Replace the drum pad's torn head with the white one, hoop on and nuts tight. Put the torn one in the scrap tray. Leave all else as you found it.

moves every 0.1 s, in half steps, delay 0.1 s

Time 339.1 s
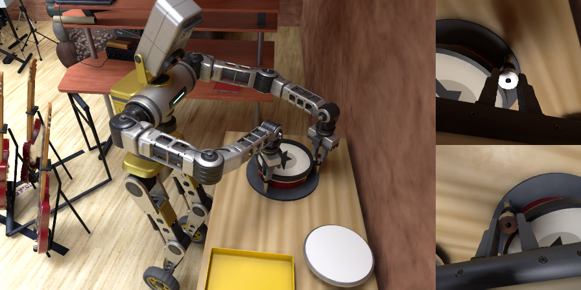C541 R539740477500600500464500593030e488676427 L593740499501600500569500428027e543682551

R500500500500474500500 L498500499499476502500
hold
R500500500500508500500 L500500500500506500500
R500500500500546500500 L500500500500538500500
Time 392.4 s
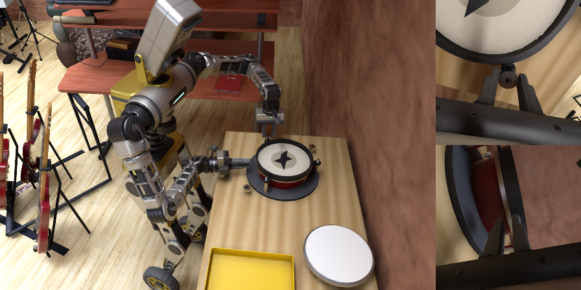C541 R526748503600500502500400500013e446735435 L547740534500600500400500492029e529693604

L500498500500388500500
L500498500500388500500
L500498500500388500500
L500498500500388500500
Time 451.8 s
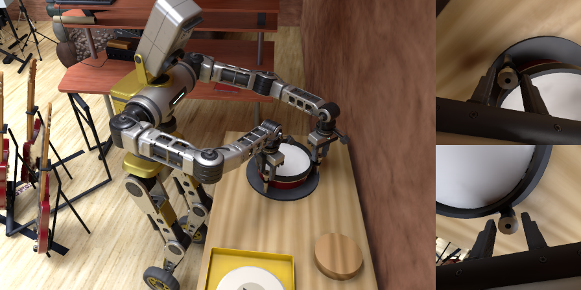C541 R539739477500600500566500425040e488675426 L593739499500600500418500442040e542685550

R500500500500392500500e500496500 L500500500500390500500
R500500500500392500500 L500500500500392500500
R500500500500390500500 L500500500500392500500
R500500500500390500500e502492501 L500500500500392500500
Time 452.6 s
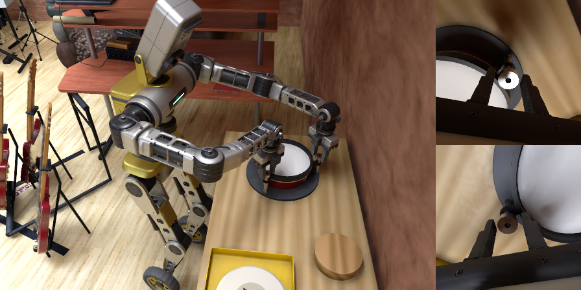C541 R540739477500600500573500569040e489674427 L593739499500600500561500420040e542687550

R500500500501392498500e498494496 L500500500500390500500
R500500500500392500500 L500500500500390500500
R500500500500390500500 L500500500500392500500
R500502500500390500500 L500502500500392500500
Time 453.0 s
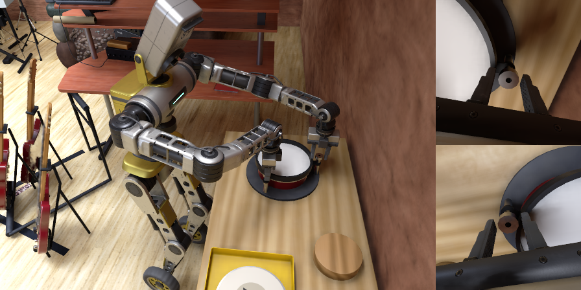C541 R539739477500600500491500600040e489674427 L593739499500600500600500498040e541689549

R500500500500398500478e500496500 L500500500500398500478
R500500500500434500500 L500500500502432501500
R500500500500472500500 L498500499499472502500
L498500499500494500500
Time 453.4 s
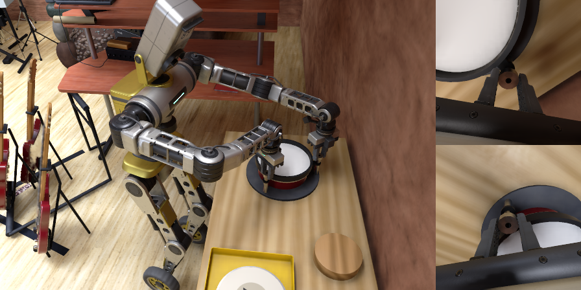C541 R539739477500600500445500583029e489674427 L593739499500600500589500546028e541689549

hold
hold
R500500500500546500500 L498500499500546500500
R500500500500592500500 L498500499500592500500
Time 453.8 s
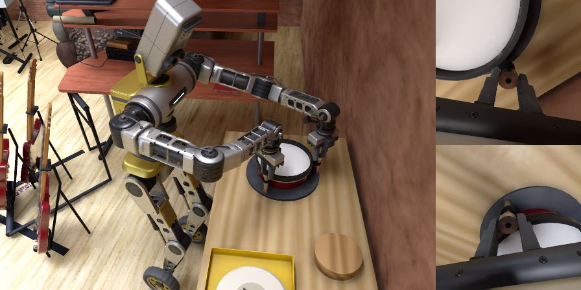C541 R539739477500600500446500584029e489674427 L593739499500600500590500544028e541689549

R500500500500610500500e500498500 L498500499500612500500e502498501
R500500500500612500500 L498500499500614500500
R500500500500612500500 L500500500500614500500
R500500500500612500500 L500500500500614500500
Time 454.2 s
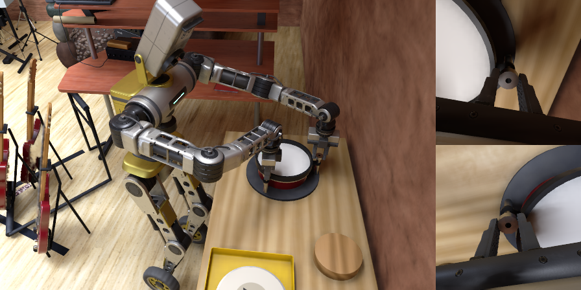C541 R539739477500600500524500597029e489674427 L593739499500600500594500467028e541689549

R500500500500612500500e500498500 L500500500500612500500
R500500500500612500500 L500500500500612500500
R502500501500612500500 L500500500500612500500
R502500501500612500500e502500504 L500500500500612500500
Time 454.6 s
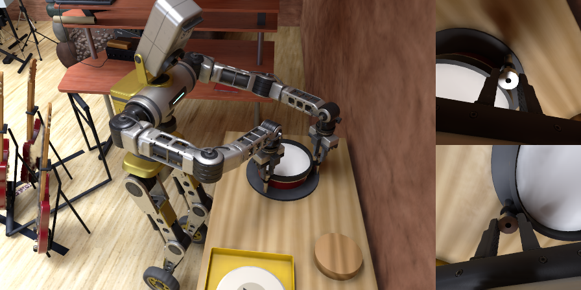C541 R539740477500600500587500549029e488675426 L593739499500600500539500408028e542687550

R502500501500612500500 L500500500500612500500
R502500501500614500500 L501500498500612500500
R502500501500614500500e500500500 L499500497500612500500
R502500501500612500500 L499500497500612500500
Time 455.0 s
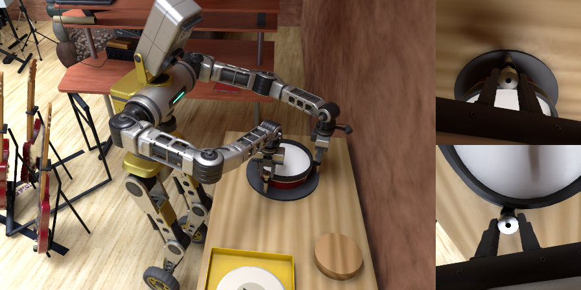C541 R539740477500600500595500469029e488675426 L593740499500600500459500409028e542685550

R503500502500612500500 L501500498500614500500
R503500502501612498500 L499500497500614500500
R503500502501612498500e500500500 L499500497500612500500
R503500502501612498500 L499500497500612500500
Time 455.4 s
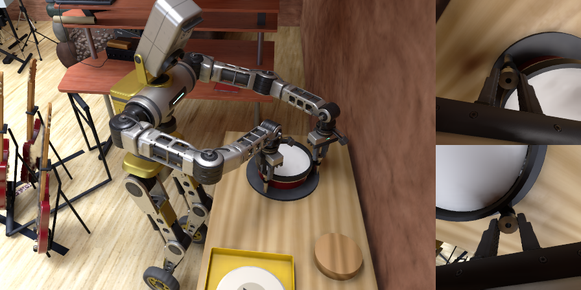C541 R539740477500600499542500409029e488676427 L593740499500600500405500468028e543684550

R504500500501612498500 L499500497498612499500
R504500500501612498500e500500500 L499500497500612500500
R504500500501614498500 L499500497500612500500
R503500499501614498500 L499500497499612502500
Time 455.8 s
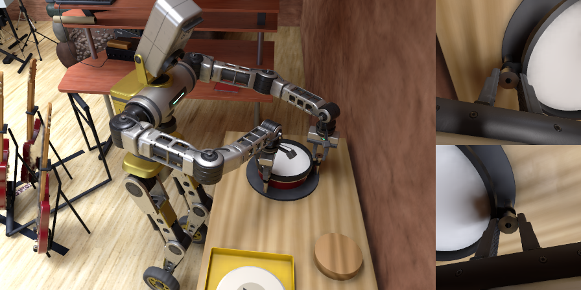C541 R539740477499600500462500408029e488676427 L593740499500600501412500548028e543683551

R503500499501612498500 L498500499499614502500
R503500499500612500500e498504499 L498500499500614500500
R503500499500612500500 L498500499500612500500
R503500499498612499500e498500499 L498500499499612502500
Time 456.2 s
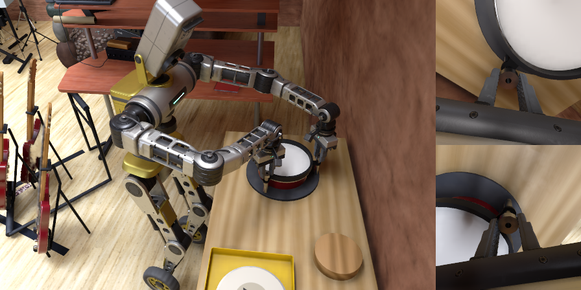C541 R539740477499600500403499475029e488678427 L593740499500600500486500599028e543682551

R503500499498612499500 L498500499500612500500
R501500498500606500511 L498500499500604500512
R501500498500568500500 L498500499499566502500
L498500499500526500500
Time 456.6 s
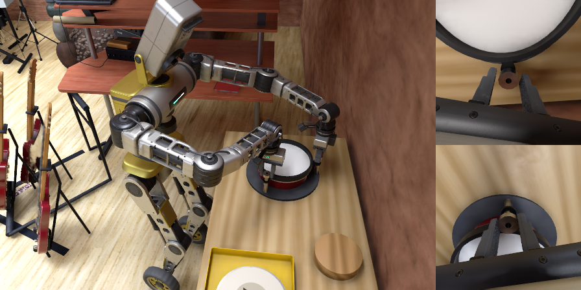C541 R539740477500600500409500541039e488679427 L593740499500600500550500587040e543681551

hold
R500500500500492500500 L501500503500492500500
R500500500500454500500e502490501 L502500501500454500500
R500500500500414500500 L502502501500412500500e499512494
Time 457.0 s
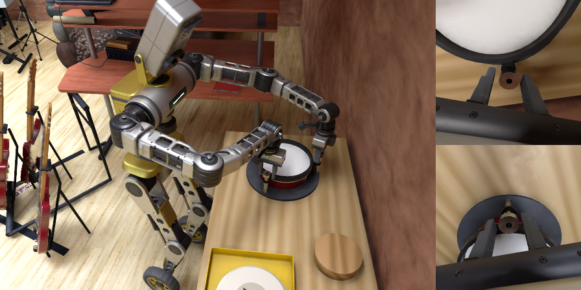C541 R539740477500600500408500539040e488679427 L593740499500600500549500587040e543681551

R500500500500394500500 L500502500500392500500
R500500500501390498500 L500502500500388500500
R500500500501388498500 L500498500500388500500
R500500500500388500500e502492501 L498500499499390502500
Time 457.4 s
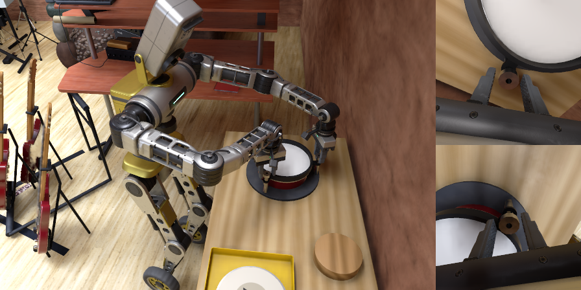C541 R539740477500600500407500464040e488678426 L593740499501600500473500596040e543683551

R500500500500388500500 L500500500500390500500
R500500500500388500500 L500500500500388500500
R500500500500388500500 L500500500500388500500
R500500500498388499500e502492501 L500500500500388500500
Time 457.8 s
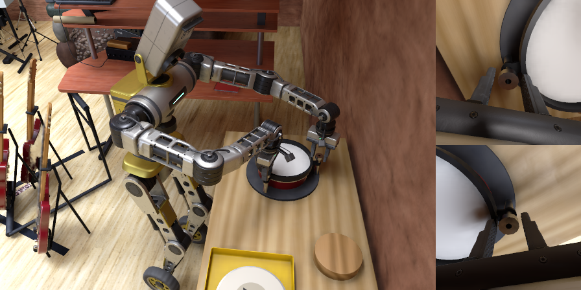C541 R539740477500600500463500407040e488677426 L593740499500600500411500547040e543684551

R500500500498390499500 L500500500500388500500
R500500500500390500500 L500500500500390500500
R500500500500388500500 L500500500500390500500
R500500500500388500500e502494501 L500500500500388500500
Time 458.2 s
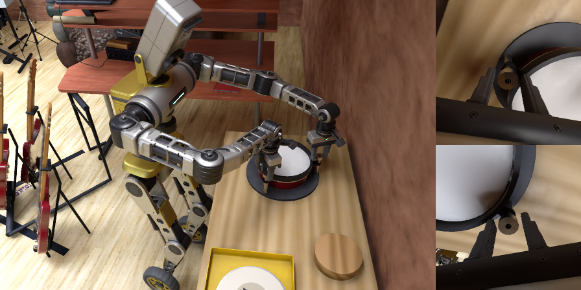C541 R539740477500600500542500409040e488676426 L593740499500600500405500467040e543685550

R500500500500388500500 L500500500500388500500
R500500500500388500500 L500500500500388500500
R500500500500390500500e500494500 L500500500500388500500
R500500500500390500500 L498500499500390500500
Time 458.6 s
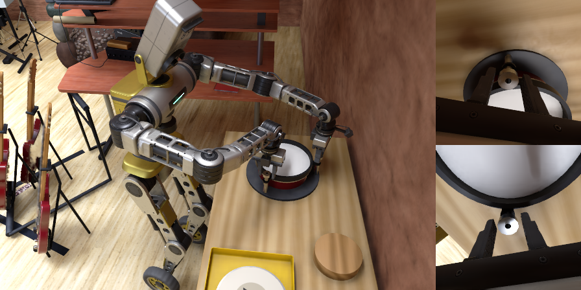C541 R539740477500600500598500479040e488675426 L593740499500600500470500405040e542686550

R500500500498388499500 L500500500500390500500
R500500500500388500500 L500500500500388500500
R500500500500388500500e500498500 L500500500500388500500
R500500500500388500500 L500500500500390500500
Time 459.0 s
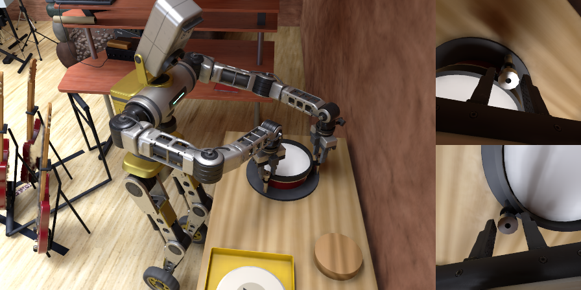C541 R539740477500600500587500549040e489675427 L593740499500600500540500408040e542687550

R500500500500388500500 L500500500500390500500
R500500500500390500500e500496500 L500500500500388500500
R500500500500390500500 L500500500500388500500
R500500500500388500500 L500500500500388500500e497514491
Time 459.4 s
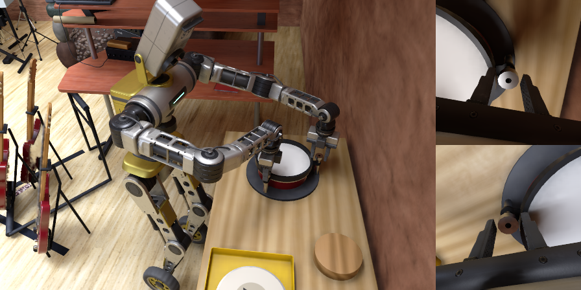C541 R539740477500600500514500599040e489674427 L593740499500600500597500476040e542688550

R500500500500388500500 L500500500500388500500
R500500500501396498478e499494497 L500502500499396502478
R500500500501432498500 L500500500500432500500
R500500500500472500500 L500500500500472500500
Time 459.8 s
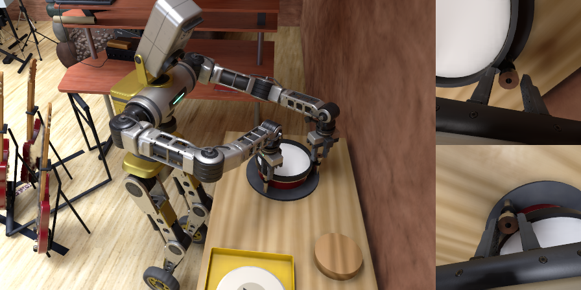C541 R539740477500600500450500587029e489674427 L593740499500600499591500541029e541690549

L498500499500494500500
hold
R500500500500500500500
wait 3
R500500500500546500500 L498500499500546500500
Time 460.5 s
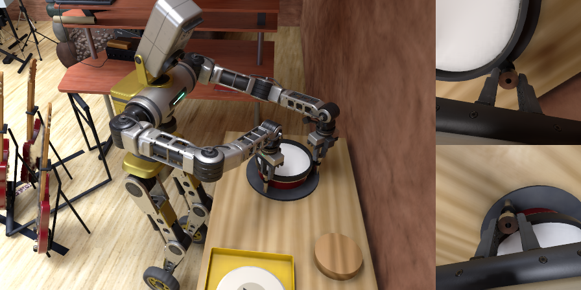C541 R539740477500600500445500584029e489674427 L593740499500600500589500546028e541691549

R500500500500590500500 L498500499500592500500
R500500500500610500500e498502499 L498500499500612500500
R500500500500612500500 L498500499500614500500
R500500500500612500500e500496500 L498500499500614500500
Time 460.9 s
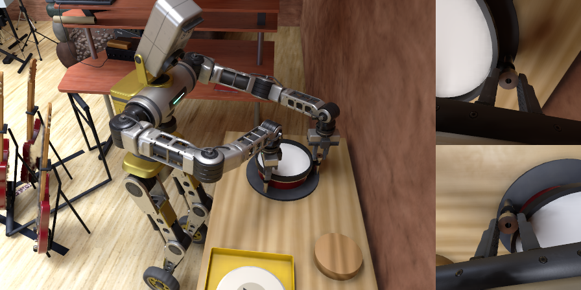C541 R539740477500600500505500600029e489674427 L593740499500600500599500485028e541689549

R500500500500612500500 L500500500500612500500
R500500500500612500500 L500500500500612500500
R500500500500612500500 L500500500500612500500
R502500501500612500500e498498499 L500500500500612500500
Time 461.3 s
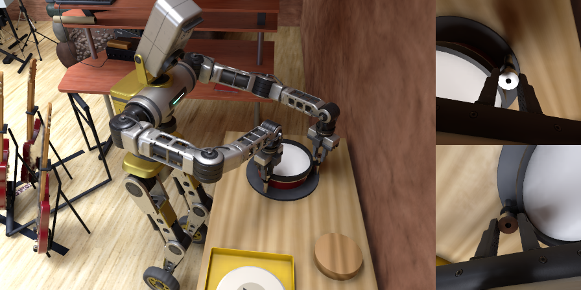C541 R539740477500600500576500565029e489675427 L593740499500600500556500417028e542688550

R501500503500612500500 L500500500500612500500
R501500503500610500500 L500500500500612500500
R502500501500610500500 L499500497500612500500
R502500501500612500500e498502499 L499500497500612500500
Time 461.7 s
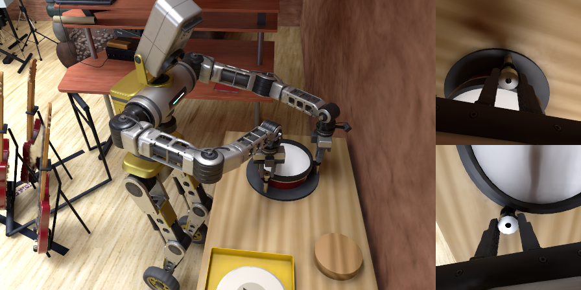C541 R539740477500600499599500489029e489675427 L593740499500600500478500402028e542686550

R502500501501612498500 L499500497500612500500
R503500502501612498500e500498500 L498500499500612500500
R503500502501612498500 L498500499500612500500
R503500502501612498500 L499500497500612500500
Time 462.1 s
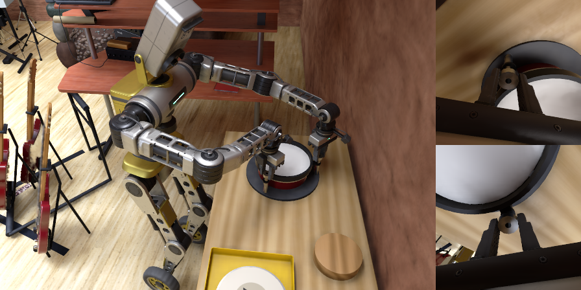C541 R539740477500600500559500419029e488676427 L593740499500600500414500450028e542685550

R504500500501612498500e500502500 L499500497500612500500
R504500500501612498500 L499500497500612500500
R504500500501612498500 L498500499499612502500
R504500500501612498500e500502500 L498500499499612502500
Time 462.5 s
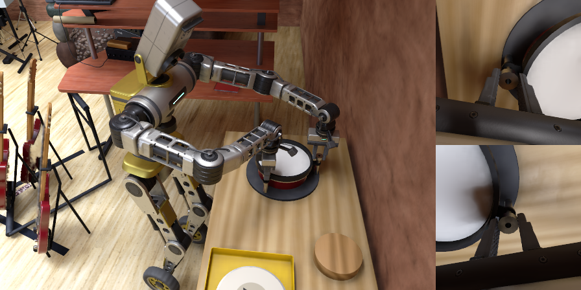C541 R539740477499600500481500402029e488676427 L593740499500600500404500529027e543684550

R503500499500612500500 L498500499499612502500
R503500499500612500500 L500500500499612502500
R503500499500612500500e500502500 L500500500500612500500
R503500499498612499500 L500500500500610500500
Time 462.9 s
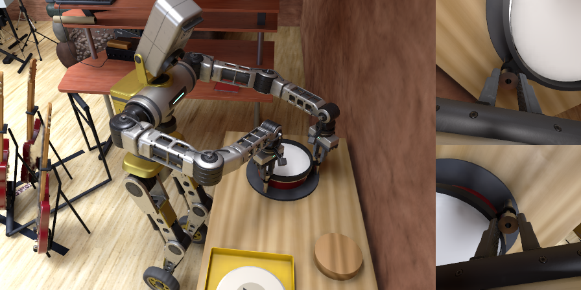C541 R539740477500600500415500447029e488677427 L593740499500600500456500590027e543683551

R503500499498612499500 L500500500500610500500
R503500499500612500500 L500500500500612500500
R501500498500606500511e500500500 L500500500500606500513
R501500498500568500500 L499500497500566500500
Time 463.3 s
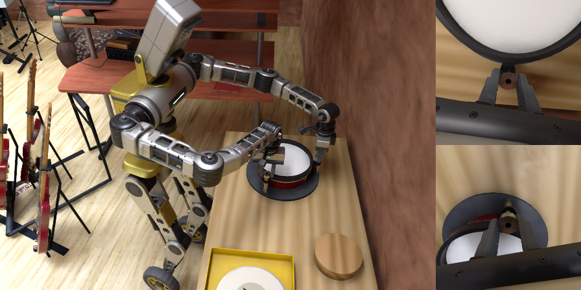C541 R539740477500600500406500534031e488678427 L593740499500600500543500590036e543682551

L500500500500524500500
hold
R500500500500492500500 L502500501500492500500
R500500500500454500500 L500500500500454500500
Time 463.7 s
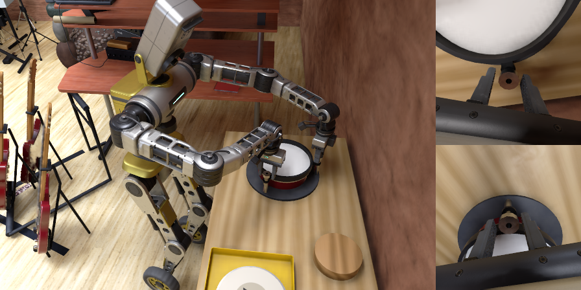C541 R539740477500600500410500544040e488678427 L593740499500600500553500585040e543682551

R500500500500414500500 L500500500502414501500
R500500500500394500500 L499500502502394501500
R500500500500388500500e500492500 L500500500500390500500e498512499
R500500500500388500500 L500500500500388500500
